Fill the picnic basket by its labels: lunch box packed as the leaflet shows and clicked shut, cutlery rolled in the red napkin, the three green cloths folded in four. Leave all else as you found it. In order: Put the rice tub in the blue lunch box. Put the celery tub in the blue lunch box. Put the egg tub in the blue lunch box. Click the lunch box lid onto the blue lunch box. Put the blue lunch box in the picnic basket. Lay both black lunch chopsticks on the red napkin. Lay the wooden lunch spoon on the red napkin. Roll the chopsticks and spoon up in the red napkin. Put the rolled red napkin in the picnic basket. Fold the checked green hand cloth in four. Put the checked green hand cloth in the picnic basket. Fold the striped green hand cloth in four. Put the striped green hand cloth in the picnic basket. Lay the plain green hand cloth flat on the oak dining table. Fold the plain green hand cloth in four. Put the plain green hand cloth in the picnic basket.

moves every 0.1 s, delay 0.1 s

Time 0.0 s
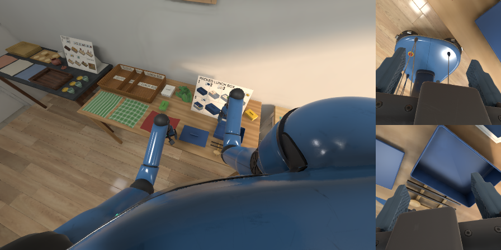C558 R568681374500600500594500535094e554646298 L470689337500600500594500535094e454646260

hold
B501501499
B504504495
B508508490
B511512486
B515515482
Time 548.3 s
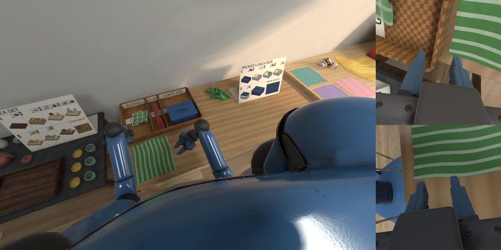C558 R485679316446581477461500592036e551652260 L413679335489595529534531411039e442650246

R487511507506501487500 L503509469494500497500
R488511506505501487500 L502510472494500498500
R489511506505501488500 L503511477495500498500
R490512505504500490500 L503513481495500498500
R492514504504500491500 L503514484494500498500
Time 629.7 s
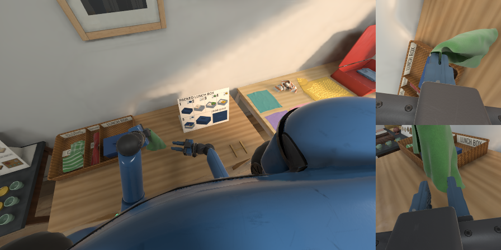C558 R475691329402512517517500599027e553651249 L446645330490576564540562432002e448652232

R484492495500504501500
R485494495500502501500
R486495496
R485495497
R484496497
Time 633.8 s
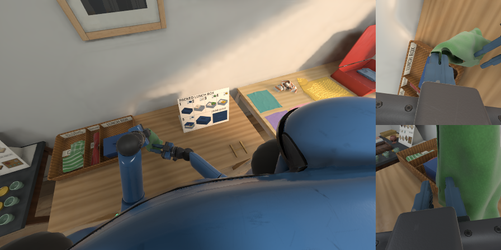C558 R445686323403510522522500598022e556652258 L446645330490576564540562432002e448652232

hold
hold
hold
hold
hold
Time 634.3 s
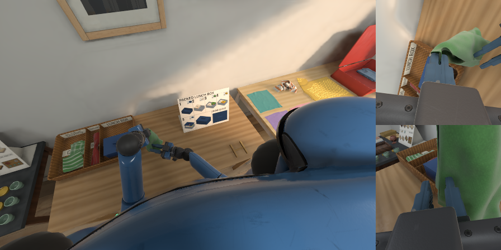C558 R445686323403510522522500598022e556652258 L446645330490576564540562432002e448652232

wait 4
R498500499
R496501498
R495501498
R495501498
R497500499
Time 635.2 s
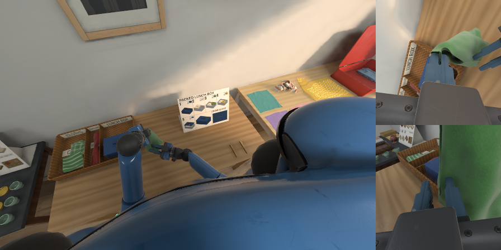C558 R443686322403510522522500598022e555652258 L446645330490576564540562432002e448652232

hold
hold
hold
hold
hold
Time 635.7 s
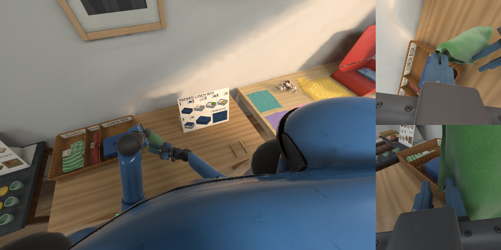C558 R443686322403510522522500598022e555652259 L446645330490576564540562432002e448652232

hold
hold
hold
hold
hold
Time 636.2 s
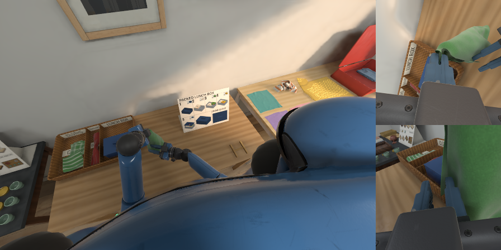C558 R443686322403510522522500598022e555652259 L446645330490576564540562432002e448652232

hold
hold
hold
hold
hold
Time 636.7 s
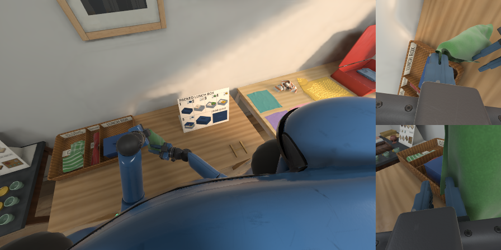C558 R443686322403510522522500598022e555652259 L446645330490576564540562432002e448652232

hold
hold
hold
hold
hold
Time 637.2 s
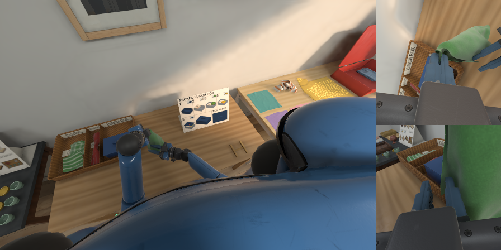C558 R443686322403510522522500598022e555652259 L446645330490576564540562432002e448652232

hold
hold
hold
hold
hold
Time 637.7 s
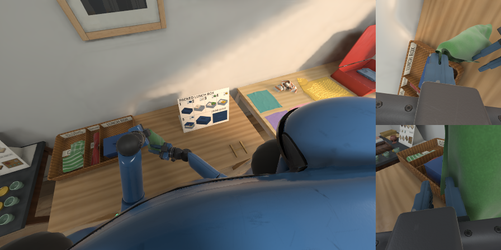C558 R443686322403510522522500598022e555652259 L446645330490576564540562432002e448652232

hold
hold
hold
hold
hold
hold
